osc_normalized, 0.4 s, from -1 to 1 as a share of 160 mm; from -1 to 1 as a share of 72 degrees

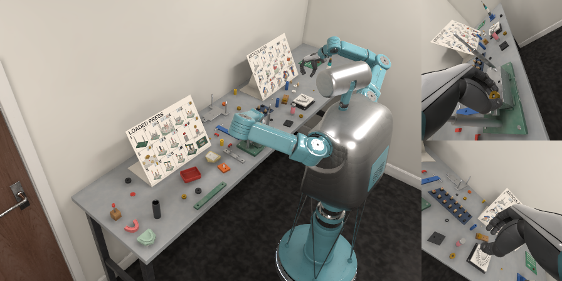R 431 -350 297, 0 0 -100, 100 0 0, 29, tips 15 25 124, 23 69 125, 7 69 125. L 454 43 88, 0 0 -100, -42 91 0, 17, tips 17 -32 124, 24 -63 125, 6 -65 125. Base. Camera -399 1394 1388, 51 -57 -64, -75 -66 0

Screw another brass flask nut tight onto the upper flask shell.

[0.000, 0.000, 0.000, 0.000, 0.000, 0.000, 0.40, 0.000, 0.000, 0.000, 0.000, 0.000, 0.000, 0.000, 0.000, 0.000, 0.000, -0.004, -0.001, 0.004, 0.005, 0.365, 0.58, -0.001, 0.013, 0.002, 0.001, -0.013, 0.000, 0.000, -0.011, 0.000, 0.000, 0.000, 0.000]
